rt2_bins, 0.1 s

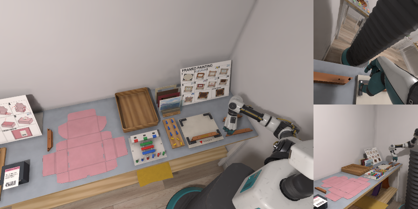R 252 -443 98, 4 -6 -100, -58 81 -7, 22, tips 15 21 124, 15 72 125, 6 44 74, -10 40 66, -22 39 59. Base. Camera 239 412 1292, 35 -46 -82, -74 -67 6

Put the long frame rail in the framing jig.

0 128 128 128 128 128 128 192 128 126 128 128 131 129 128 128 129 128 128 128 128 128 128 128 128 128
